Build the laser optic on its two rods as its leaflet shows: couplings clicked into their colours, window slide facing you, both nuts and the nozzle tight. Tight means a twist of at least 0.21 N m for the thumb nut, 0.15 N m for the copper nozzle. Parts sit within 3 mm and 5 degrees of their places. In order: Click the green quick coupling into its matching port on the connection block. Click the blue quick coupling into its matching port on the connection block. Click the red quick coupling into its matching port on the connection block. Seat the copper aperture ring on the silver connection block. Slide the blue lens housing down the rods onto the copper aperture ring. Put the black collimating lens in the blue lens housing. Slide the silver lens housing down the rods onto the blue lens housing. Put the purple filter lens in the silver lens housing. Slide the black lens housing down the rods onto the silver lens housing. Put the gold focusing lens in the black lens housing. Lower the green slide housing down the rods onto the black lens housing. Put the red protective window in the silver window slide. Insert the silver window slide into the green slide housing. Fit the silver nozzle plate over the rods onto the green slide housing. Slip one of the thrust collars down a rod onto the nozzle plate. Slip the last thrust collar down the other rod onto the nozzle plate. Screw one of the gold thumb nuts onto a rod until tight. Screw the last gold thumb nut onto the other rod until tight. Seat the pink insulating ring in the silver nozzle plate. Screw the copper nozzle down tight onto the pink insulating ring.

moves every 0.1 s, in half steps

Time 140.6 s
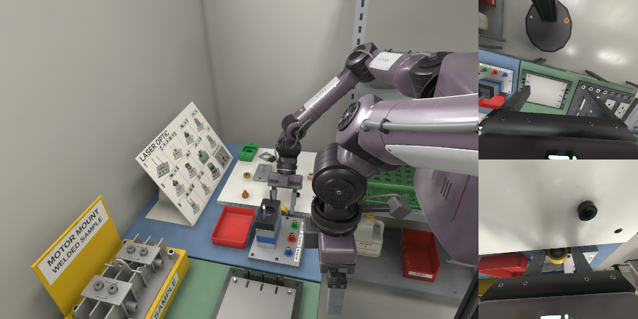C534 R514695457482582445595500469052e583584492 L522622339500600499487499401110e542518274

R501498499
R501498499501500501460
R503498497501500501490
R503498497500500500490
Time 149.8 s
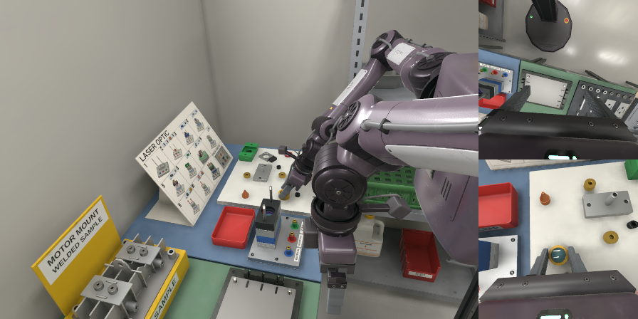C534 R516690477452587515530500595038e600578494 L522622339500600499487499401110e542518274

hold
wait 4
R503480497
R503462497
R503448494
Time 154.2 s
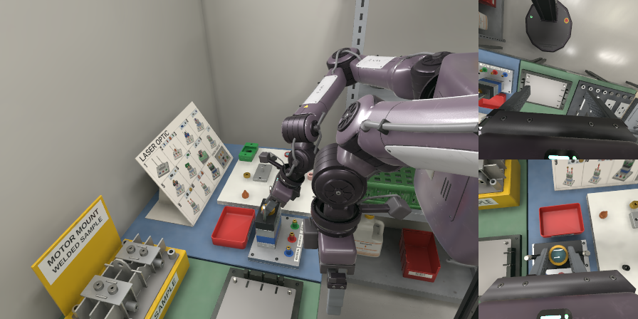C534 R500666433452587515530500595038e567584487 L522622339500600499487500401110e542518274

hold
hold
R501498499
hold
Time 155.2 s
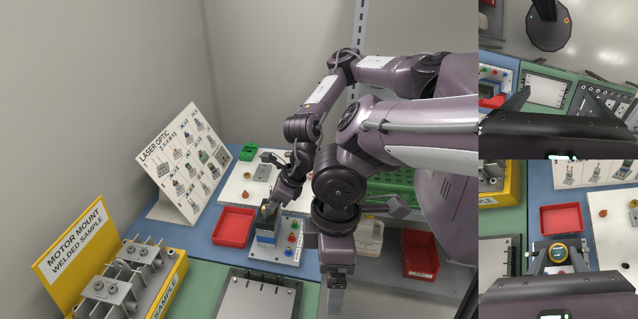C534 R502666432452587515530500595045e567584487 L521622339501600499487500401110e542518274

R550482487
R558480488500500500540
R557484507500500500540
R549490532500500500540
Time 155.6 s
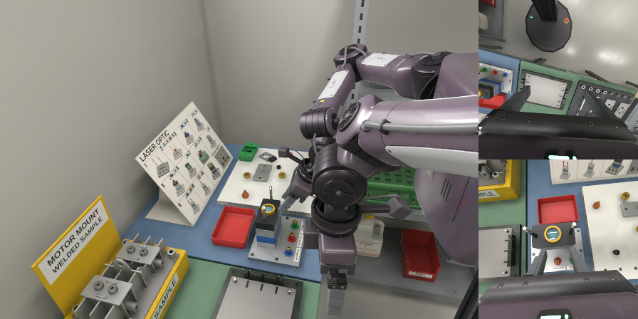C534 R513662433452587515530500595046e572583489 L522622338501600500487500401110e542518274

R537500557500500500540
R527506574500502500540
R519508589500502500540
R515508596500500500529
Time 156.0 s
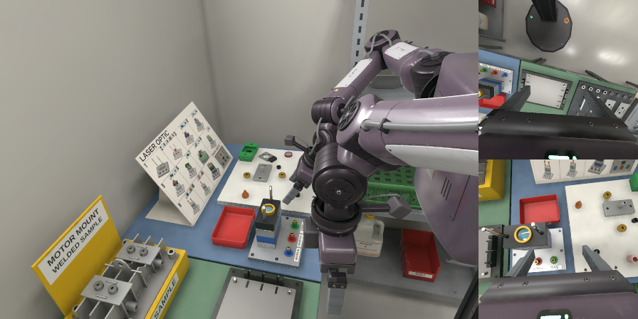C534 R519664450453587515531500595103e596577494 L522622339501600499487500401110e542518274

R506510599
R499512598
R486514597
R479516596
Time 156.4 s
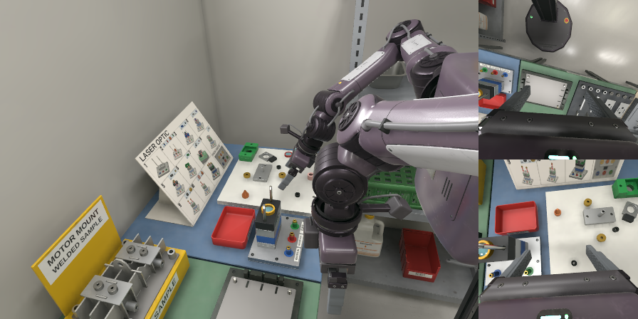C534 R518667469453587515531500595110e610571493 L522622339500600499487500401110e542518274

R475516594500502500500
R471516593
R469516592
R469516592501502501500
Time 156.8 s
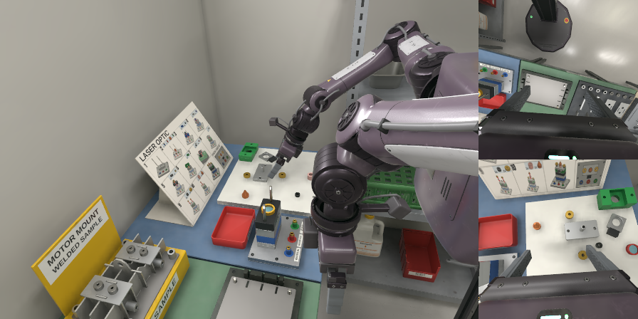C534 R510671493453587515532500595110e608572493 L522622339500600499487500401110e542518274

R469514592
R472516592
R472516592
R469516592
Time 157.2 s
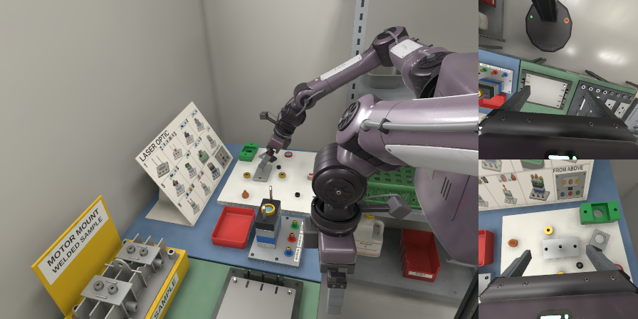C534 R503676514453587516532500595110e601575494 L522622339500600499487500401110e542518274

R469514592500502500500
R469514592e438520499
R469516592e430520492
R468510593e423526488
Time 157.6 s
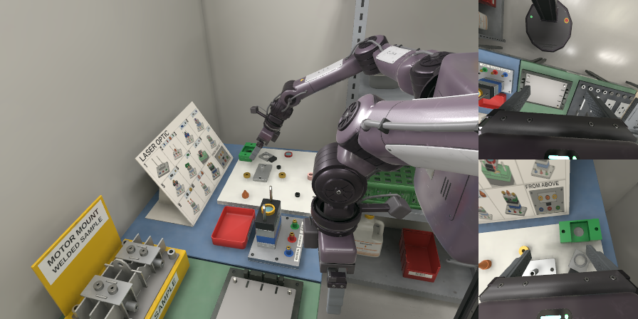C534 R496679535453587516533501594110e589580493 L522622339500600499487500401110e542518273

R477516580501502499500
R480510566
R486508547
R494504530
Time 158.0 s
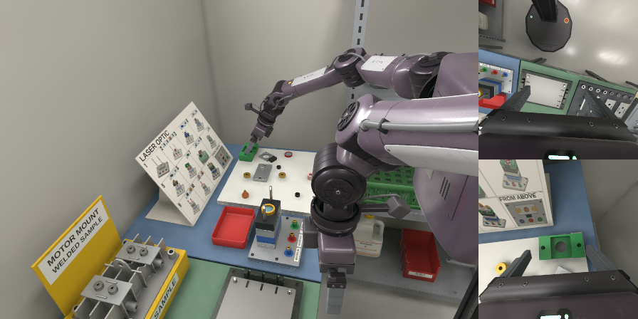C534 R491682548453587516533501594110e574586489 L521622339500600499487499401110e542518273

R499500513
hold
R503496497
hold
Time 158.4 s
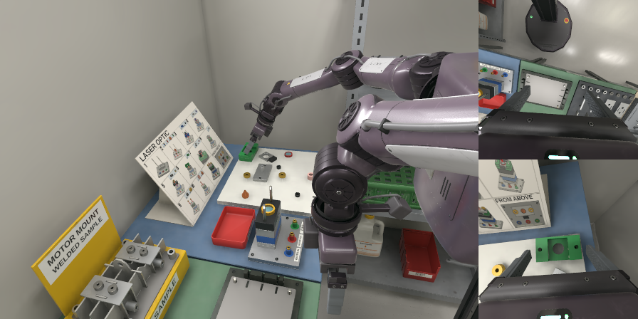C534 R491682550453587516534500594110e572587488 L522622339500600499487500401110e542518273

hold
hold
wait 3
R504508496
R504522496501500501500
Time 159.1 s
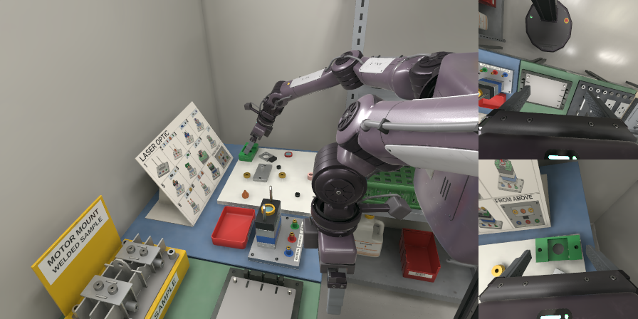C534 R491683550453587517534500594110e571588488 L522622339500600499487499401110e542518273

R503532494
R503534497
R501530496
R503520497
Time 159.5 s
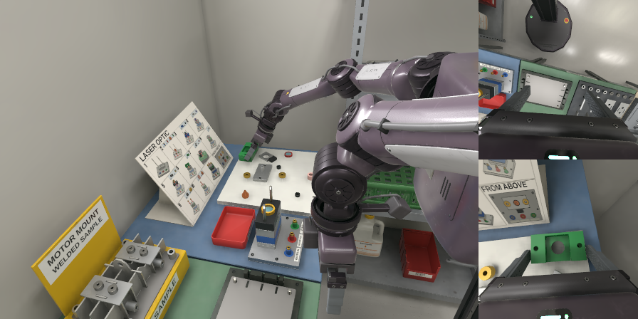C534 R491691549453587517533500594110e568593485 L522622339500600499487499401110e542518273

R503508497
hold
hold
R504496496500500500460
R504496496500500500460
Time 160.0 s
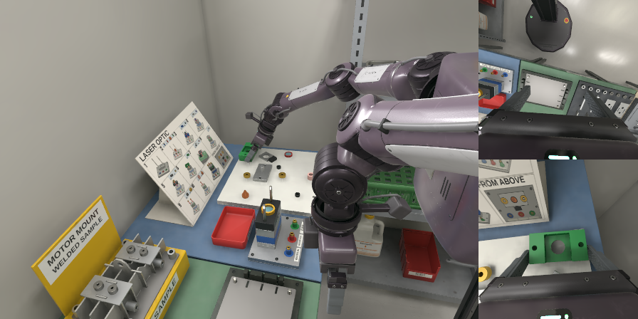C534 R491693549453587517534500594110e567595484 L522622339500600499487500401110e542518273

R503496497500500500460
hold
R501496496500500500460
R503496497500500500490
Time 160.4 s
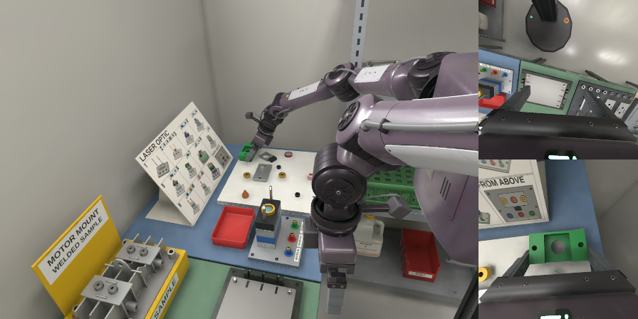C534 R491693549453587517534500594104e567595484 L522622339500600499487499401110e542518273

R503496497500500500490
R504496496500500500490
R503496494
hold
hold
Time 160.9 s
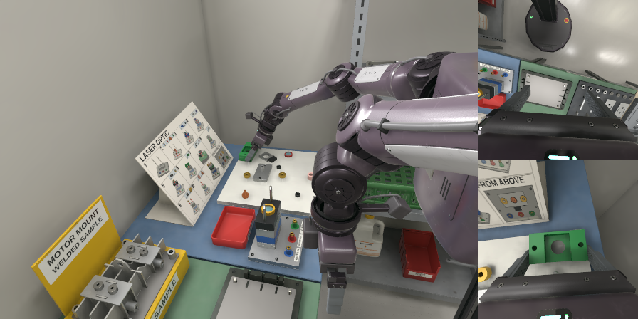C534 R491693549453587517534500594104e567595484 L522622339500600499487499401110e542518273

hold
hold
R503480497
R503462497
R503442494
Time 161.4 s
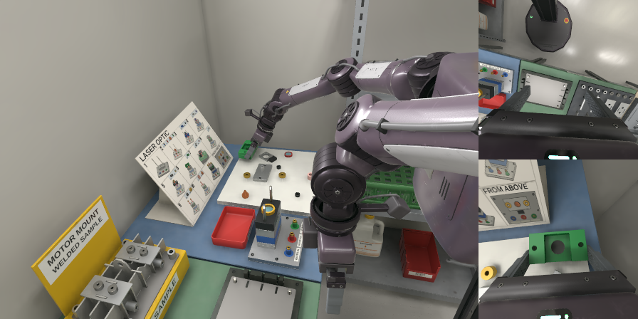C534 R491688549453587517534500594104e569592486 L521622339501600499487499401110e542518273

R507436484
R509442470
R511454453
R513462436
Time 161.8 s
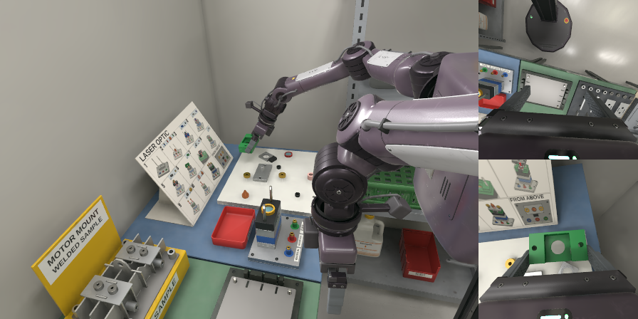C534 R492677542453587517534500594104e580582491 L522622339500600499487499401110e542518273

R514466423
R515466410
R518462405
R519462403500498500500
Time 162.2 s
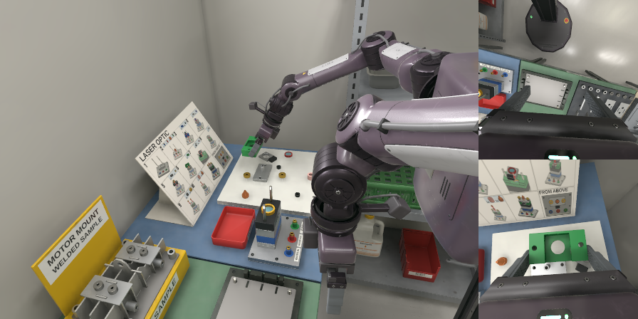C534 R496670523453587517534500594104e593577494 L522622339501600499487499401110e542518273

R518462402
R518464402
R518462402499498501500
R519464403
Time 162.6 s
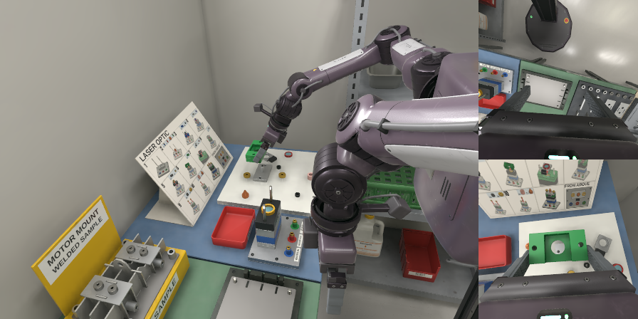C534 R500663502453587516533500595104e602574494 L522622339501600499487499401110e542518273

R519464403
R518464402
R518462402
R519464403500498500500
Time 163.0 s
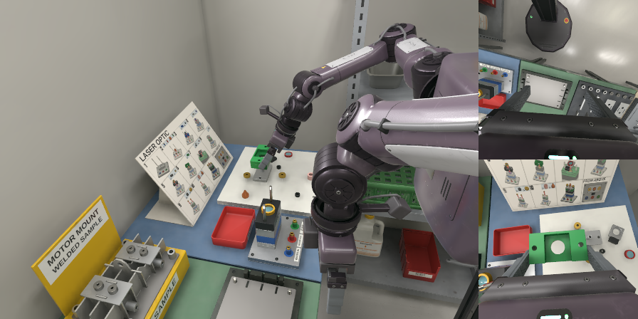C534 R504655481453587516532500595104e605573493 L522622339501600499487499401110e542518273

R518464402
R518462402
R518464402
R518470402500498500500
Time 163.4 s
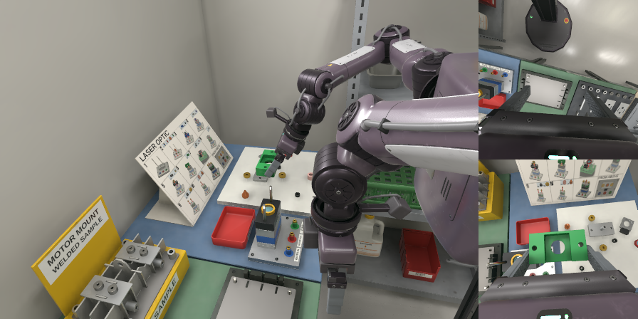C534 R508648460452587516532500595104e600573494 L522622339500600499487499401110e542518274

R518476399e424504500
R519484397
R518492399
R517504409500498500500
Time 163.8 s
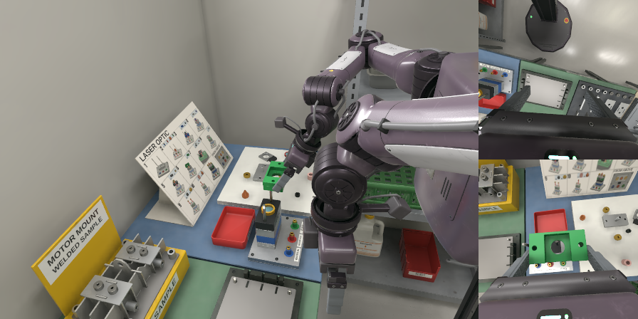C534 R511645441452586516531500595104e581575492 L522622339500600499487499401110e542518274

R514508423e400494469
R512508446e423484472
R509504464e446482479
R506502481e471490490
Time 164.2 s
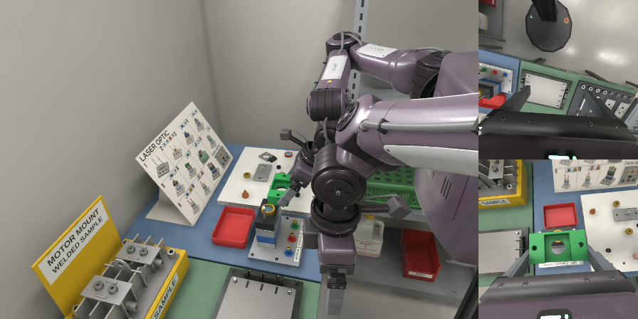C534 R513647428452586515530500595104e564573487 L521622339500600499487500401110e542517274

Re491492495
R504498498
hold
R500498500
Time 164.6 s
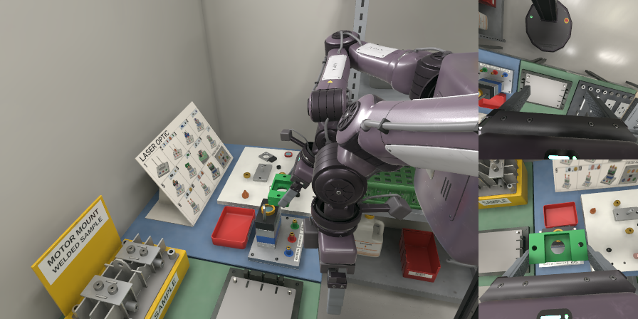C534 R513648428452587515530500595104e563572486 L522622339500600499487500401110e542518274

R485498505
R469498510e503490503
R461498513e503488500
R461500513e503494500
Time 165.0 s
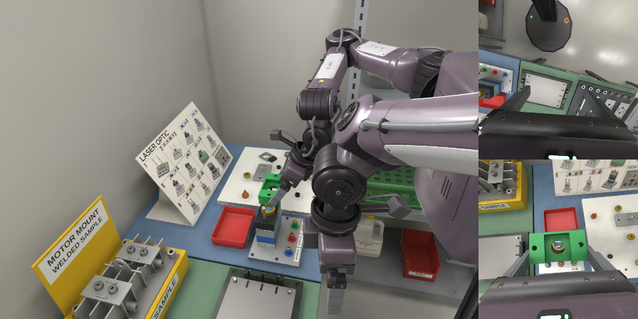C534 R506648431453587515530500595104e564571487 L522622339500600499487500401110e542517274

R473506508e500504500
R490512502e499506499
R499514499e497506500
R501516499e497506500
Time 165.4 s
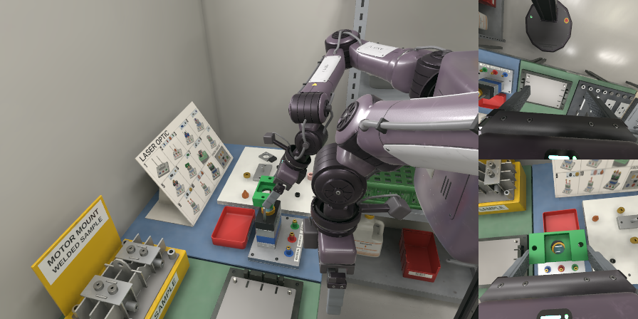C534 R503651432452587515530500595104e564571487 L522622339501600499487499401110e541517274

R504526498e499512499
R503542500
R500548497
R501548499
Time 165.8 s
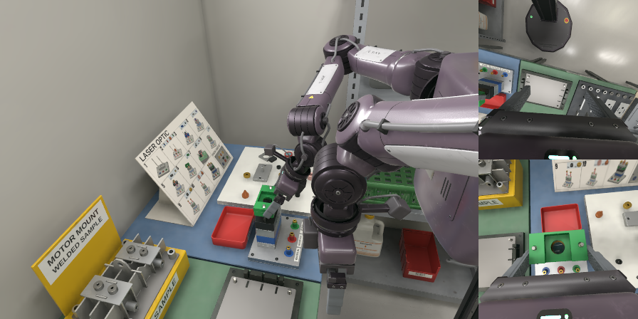C534 R503661432453587515530500595104e563575486 L521622339501600499487500401110e542518274

R503536497
R504522498
R501508499
hold
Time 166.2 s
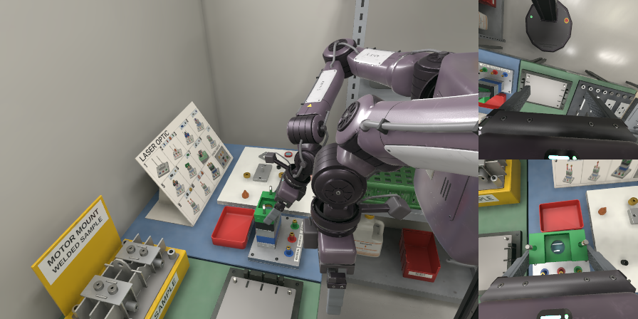C534 R503666432452587515530500595104e564578486 L522622339500600499487500401110e542518274

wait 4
R503498500
hold
hold
R501500499500500500510
hold
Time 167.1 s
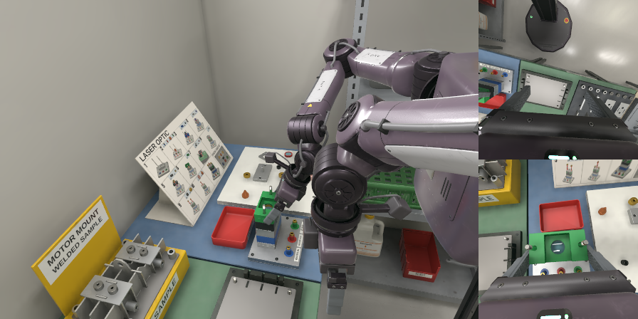C534 R503666432452587515530500595104e564578487 L522622339500600499487500401110e542518274

hold
hold
hold
hold
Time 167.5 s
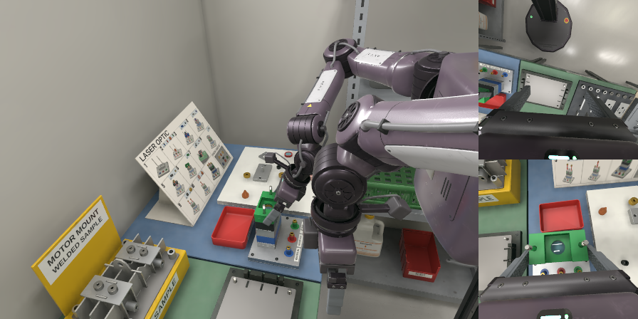C534 R503666432452587515530500595110e564578486 L522622339501600499487500401110e542518274

hold
hold
R520494494
R538488489
R553482484
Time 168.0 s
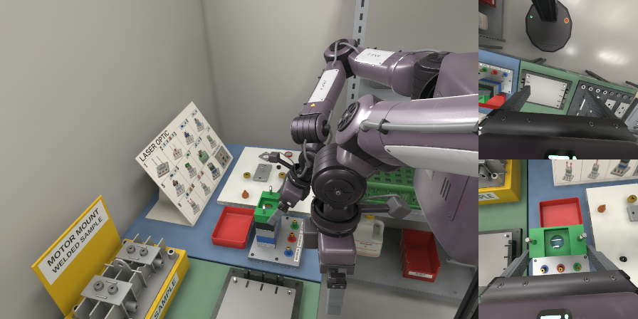C534 R507665431452587515530500595110e565578487 L522622339501600499487500401110e542518274

R563480482
R564486496
R556492519500502500460
R538502547500502500460
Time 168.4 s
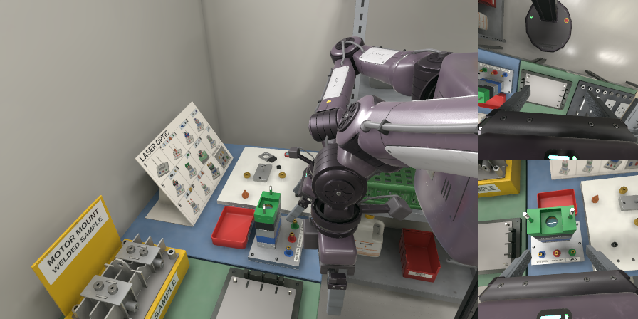C534 R520662431452586515531500595110e572578490 L522622338501600500487500401110e542518274

R519510570500502500460
R512514590500504500460
R508516600500504500460
R508518603500504500472
